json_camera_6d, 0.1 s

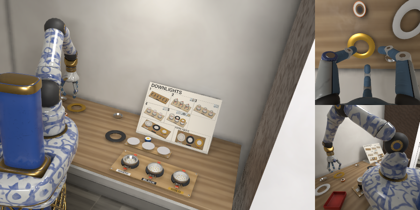R -526 -69 1753, -13 89 44, -65 -41 64, 59, tips 0 -38 147, 32 19 146, -32 18 147. Base. Camera 899, 13 -88 -45
{"arm": {"position": [-0.526, -0.069, 1.753], "rotation": [-0.749, 0.208, -0.629, -0.650, -0.411, 0.639], "gripper": 0.059, "thumb": [0.000, -0.038, 0.147], "index": [0.032, 0.019, 0.146], "middle": [-0.032, 0.018, 0.147]}, "base": [0.000, 0.000, 0.000]}

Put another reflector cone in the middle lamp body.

{"arm": {"position": [-0.561, -0.091, 1.789], "rotation": [-0.749, 0.211, -0.628, -0.650, -0.418, 0.635], "gripper": 0.059, "thumb": [0.000, -0.038, 0.147], "index": [0.032, 0.019, 0.146], "middle": [-0.032, 0.018, 0.147]}, "base": [0.000, 0.000, 0.000]}
